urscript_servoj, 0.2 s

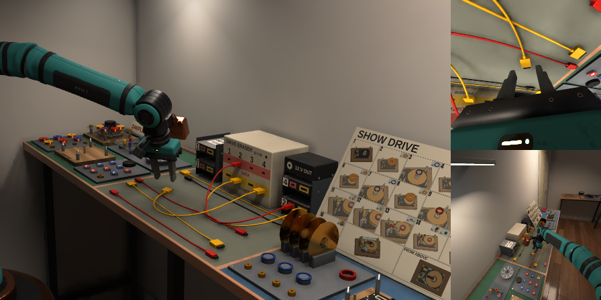R joints 65 2 104 21 72 -89, 386 -530 57, 33 10 -94, -30 95 0, 40. Camera -761 -1619 576, 77 58 -27, 61 -79 3
servoj([1.1427, 0.0362, 1.8238, 0.3667, 1.2554, -1.5613])
rq_move(162)

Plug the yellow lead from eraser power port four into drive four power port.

servoj([1.1339, 0.0393, 1.8417, 0.3683, 1.2252, -1.5356])
